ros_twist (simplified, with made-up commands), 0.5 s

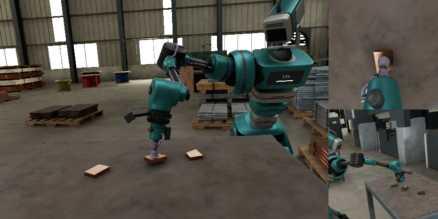R 496 -539 863, 23 -18 -96, -69 -72 -3, 0. Camera 1122 -508 1127, -98 1 -20, 2 100 -5

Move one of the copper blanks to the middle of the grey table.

twist: {linear: {x: 0.001, y: -0.001, z: -0.020}, angular: {x: 0.00, y: 0.00, z: 0.00}}
gripper: {position: 0.040}
